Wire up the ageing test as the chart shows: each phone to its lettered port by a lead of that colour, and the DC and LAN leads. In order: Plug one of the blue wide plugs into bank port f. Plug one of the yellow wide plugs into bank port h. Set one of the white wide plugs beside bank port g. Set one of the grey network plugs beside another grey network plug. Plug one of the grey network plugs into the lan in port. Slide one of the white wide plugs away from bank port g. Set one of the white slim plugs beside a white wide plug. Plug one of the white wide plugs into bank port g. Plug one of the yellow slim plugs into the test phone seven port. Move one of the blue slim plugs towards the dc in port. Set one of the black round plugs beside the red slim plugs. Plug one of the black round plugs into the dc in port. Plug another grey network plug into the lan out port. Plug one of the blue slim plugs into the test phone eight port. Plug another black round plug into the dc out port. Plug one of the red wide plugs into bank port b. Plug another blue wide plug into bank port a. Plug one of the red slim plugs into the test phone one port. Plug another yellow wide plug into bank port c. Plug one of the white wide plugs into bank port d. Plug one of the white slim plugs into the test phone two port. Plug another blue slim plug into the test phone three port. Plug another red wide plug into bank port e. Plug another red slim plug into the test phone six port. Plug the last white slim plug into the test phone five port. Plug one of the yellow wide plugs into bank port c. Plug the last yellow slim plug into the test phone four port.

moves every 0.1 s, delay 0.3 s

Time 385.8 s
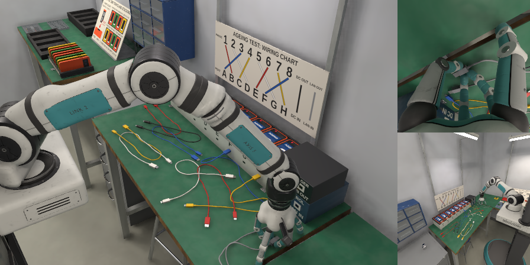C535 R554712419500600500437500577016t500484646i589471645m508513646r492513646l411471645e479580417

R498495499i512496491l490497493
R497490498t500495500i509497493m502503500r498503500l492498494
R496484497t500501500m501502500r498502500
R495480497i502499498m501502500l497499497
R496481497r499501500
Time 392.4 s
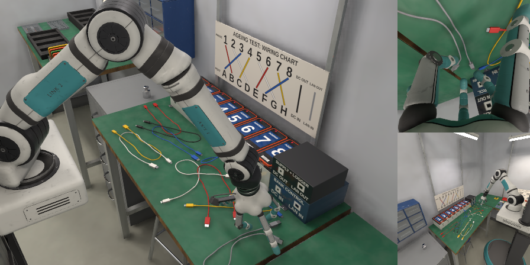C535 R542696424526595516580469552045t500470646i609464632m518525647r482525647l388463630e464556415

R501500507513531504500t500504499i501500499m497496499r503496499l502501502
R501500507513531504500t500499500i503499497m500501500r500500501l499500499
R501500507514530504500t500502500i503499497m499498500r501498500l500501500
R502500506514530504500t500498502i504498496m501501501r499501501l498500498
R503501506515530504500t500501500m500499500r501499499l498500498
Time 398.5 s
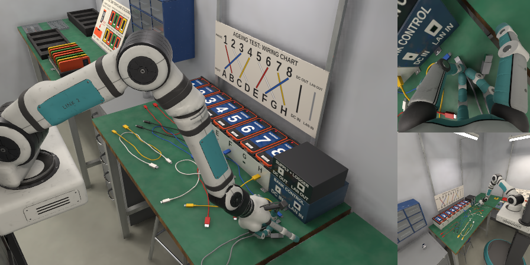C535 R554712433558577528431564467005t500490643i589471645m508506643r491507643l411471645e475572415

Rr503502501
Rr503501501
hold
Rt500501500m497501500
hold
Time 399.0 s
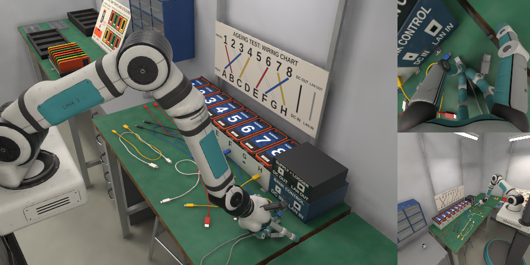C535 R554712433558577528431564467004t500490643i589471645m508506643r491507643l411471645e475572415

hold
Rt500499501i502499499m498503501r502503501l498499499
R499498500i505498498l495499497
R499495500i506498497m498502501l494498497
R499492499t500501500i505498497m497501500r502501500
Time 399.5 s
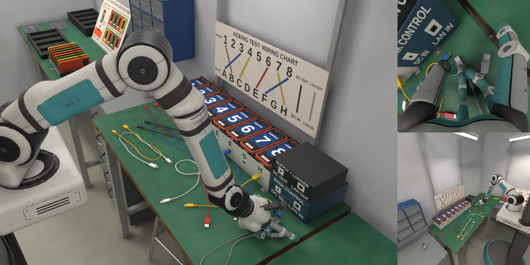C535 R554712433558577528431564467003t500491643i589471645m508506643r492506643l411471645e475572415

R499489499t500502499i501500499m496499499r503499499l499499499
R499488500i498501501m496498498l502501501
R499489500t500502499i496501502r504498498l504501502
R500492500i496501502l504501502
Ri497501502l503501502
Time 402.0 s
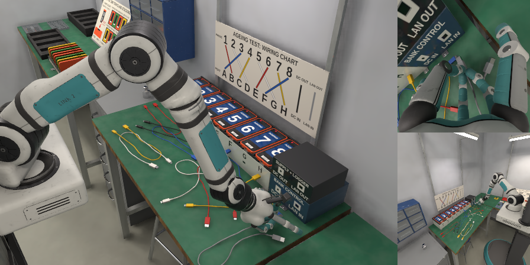C535 R555704433558576531433565464003t500493643i589471645m508507645r492508644l411471645e472567414

R504497502
hold
hold
hold
hold
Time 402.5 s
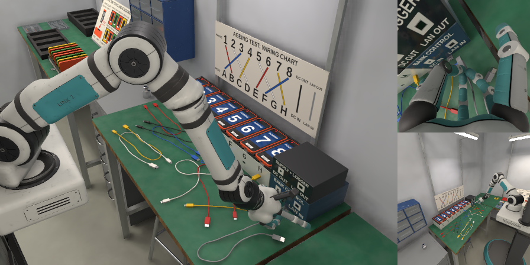C535 R559701434557574536437567461003t500493643i589471645m508507645r492508644l411471645e472567413

hold
hold
hold
hold
hold
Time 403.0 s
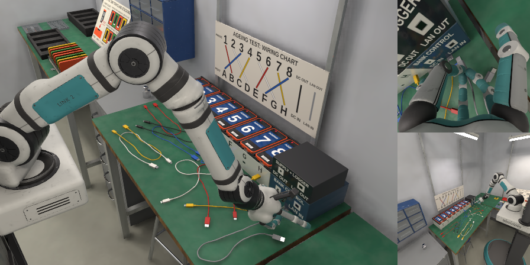C535 R559701434557574536437567461003t500493643i589471645m508507645r492508644l411471645e472567413

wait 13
R502498501
R505496503500501499500
R509495505501501498500
R511494506501501498500
R509495505501502498500
R506496504
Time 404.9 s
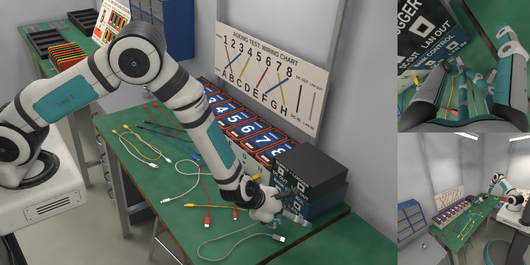C535 R561701434557574535437567461003t500493643i589471645m508507645r492508644l411471645e472567413

R503497501
R501498500
hold
hold
hold
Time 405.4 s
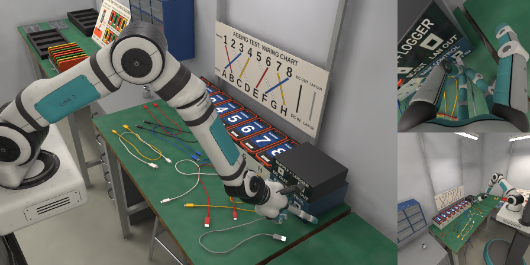C535 R565699437560572535438569463003t500493643i589471645m508507645r492508644l411471645e473567415

hold
hold
hold
hold
hold
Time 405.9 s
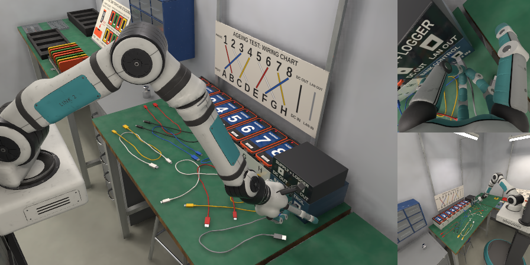C535 R565699437560572535438569463003t500493643i589471645m508507645r492508644l411471645e473568415

hold
hold
hold
hold
hold
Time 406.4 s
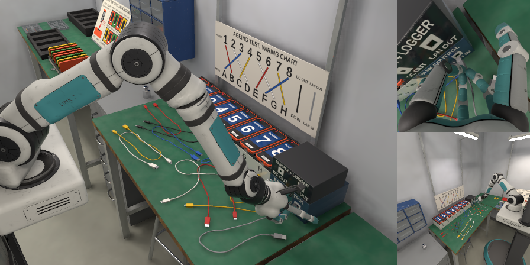C535 R565699437560572535438569463003t500493643i589471645m508507645r492508644l411471645e473568415

hold
hold
hold
hold
hold
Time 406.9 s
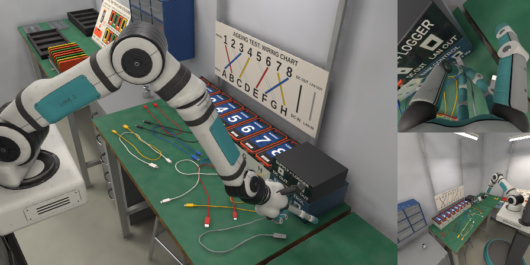C535 R565699437560572535438569463003t500493643i589471645m508507645r492508644l411471645e473568415

hold
hold
hold
hold
hold
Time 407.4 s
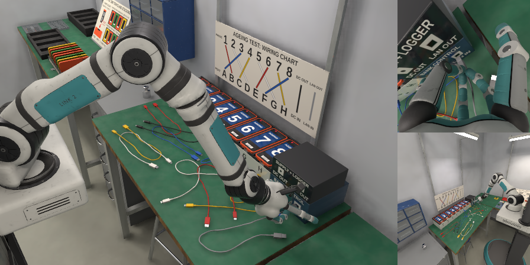C535 R565699437560572535438569463003t500493643i589471645m508507645r492508644l411471645e473568415

hold
hold
hold
hold
hold
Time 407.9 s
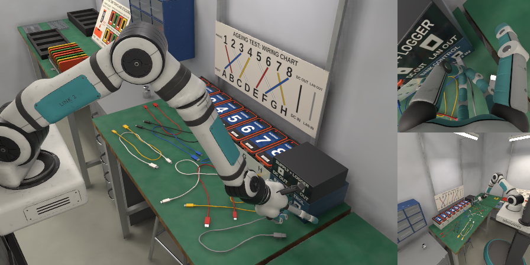C535 R565699437560572535438569463003t500493643i589471645m508507645r492508644l411471645e473568415

hold
hold
hold
hold
hold
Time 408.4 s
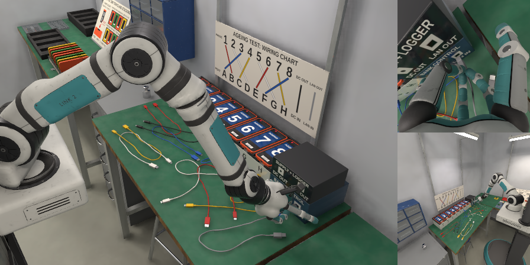C535 R565699437560572535438569463003t500493643i589471645m508507645r492508644l411471645e473568415

hold
hold
hold
hold
hold
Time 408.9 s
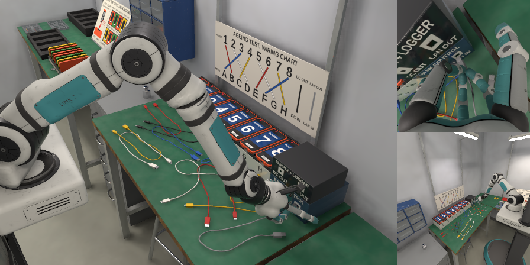C535 R565699437560572535438569463003t500493643i589471645m508507645r492508644l411471645e473568415

hold
hold
hold
hold
hold
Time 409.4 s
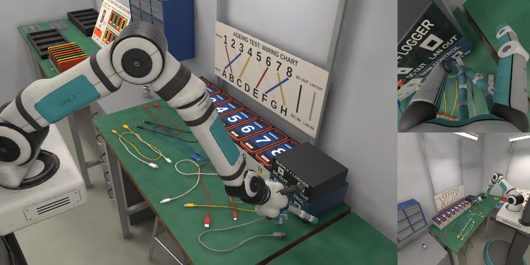C535 R565699437560572535438569463003t500493643i589471645m508507645r492508644l411471645e473568415

hold
R500500501
R501501502
R502501503
R502501503
R501501502
R501501501
R501501501
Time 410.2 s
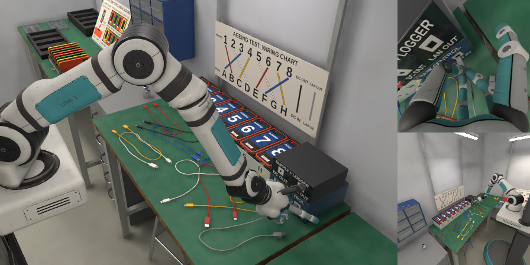C535 R566699438560572535438569463003t500493643i589471645m508507645r492508644l411471645e473568415

R501502502
R500502502
R500501501
R500500501
R500499501
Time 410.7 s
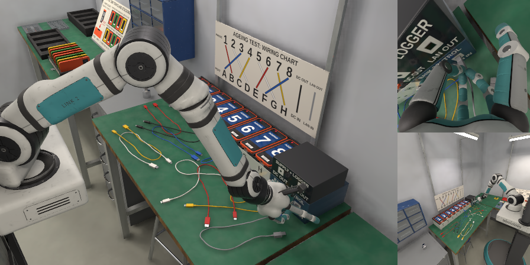C535 R567701439560572535438569463003t500493643i589471645m508507645r492508644l411471645e474570416

hold
hold
Rr503499499
hold
Rr503499499
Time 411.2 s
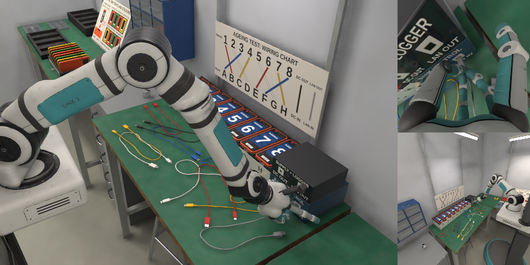C535 R568701439560572535438569463003t500493643i589471645m508507644r492507644l411471645e474570416

hold
hold
hold
hold
hold
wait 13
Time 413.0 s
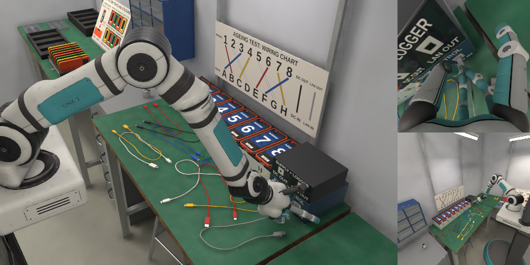C535 R568701439560572535438569463003t500493643i589471645m508507644r492507644l411471645e474570416

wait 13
R499500500503499495500
R500500499506498491500
R500500499506498491500
R500499500504499494500
Rm496498499
R501499500
